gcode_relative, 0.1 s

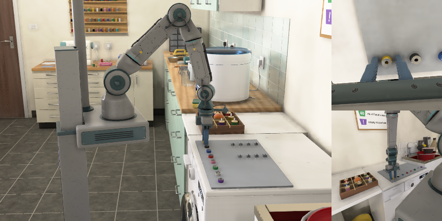R 440 -95 22, 0 -1 -100, -25 -97 1, 35. Base. Camera -199 -1643 624, 27 93 -27, 96 -28 0

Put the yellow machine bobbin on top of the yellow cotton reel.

G91 G1 X0.6 Y-0.1 Z-0.2 A0.0 B0.0 C0.0 S0.0
